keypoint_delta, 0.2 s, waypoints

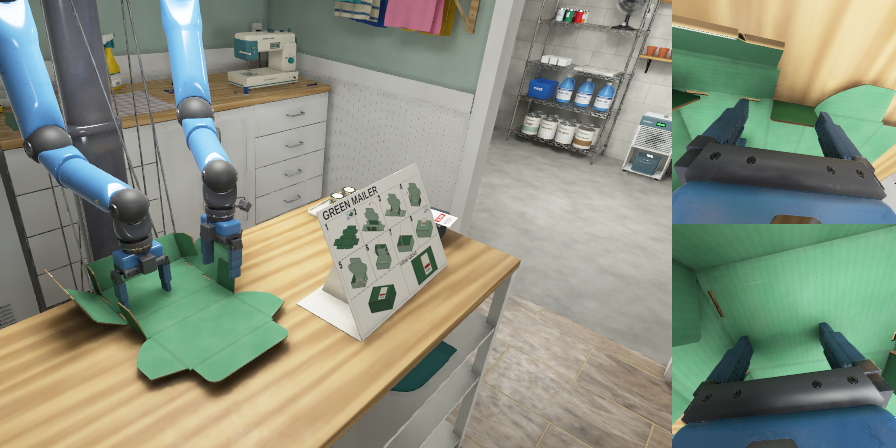R -386 695 872, 5 100 -4, 65 0 76, 93. L -228 654 948, 1 99 -15, 75 -10 -65, 94. Base. Camera 711, 4 48 88, 100 -8 0

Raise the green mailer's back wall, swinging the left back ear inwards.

R498511500498501497504501503 L496493502489506511495495506 B500500500
